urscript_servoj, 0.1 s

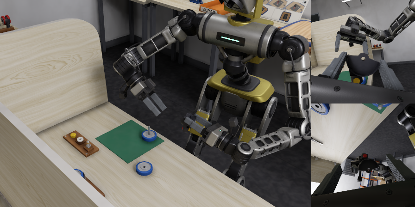R joints 40 42 -35 103 -81 80 100, 428 -101 157, -4 78 -63, -86 -35 -37, 94. L joints 12 23 -26 92 130 -66 66, 389 17 143, -1 -97 25, -93 -8 -36, 68. Torso joints 355. Camera 1272 494 835, -68 -50 -53, -60 80 2
servoj([0.6984, 0.7350, -0.6047, 1.8014, -1.4216, 1.3907, 1.7417]) # right
rq_move(36) # right
servoj([0.2121, 0.4042, -0.4505, 1.6139, 2.2760, -1.1504, 1.1462]) # left
rq_move(96) # left
set_torso([0.355])

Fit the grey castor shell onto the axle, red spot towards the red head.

servoj([0.7876, 0.7586, -0.6535, 1.7104, -1.4888, 1.4830, 1.6558]) # right
rq_move(129) # right
servoj([0.2741, 0.4603, -0.5295, 1.6856, 2.1510, -1.0345, 1.2993]) # left
rq_move(125) # left
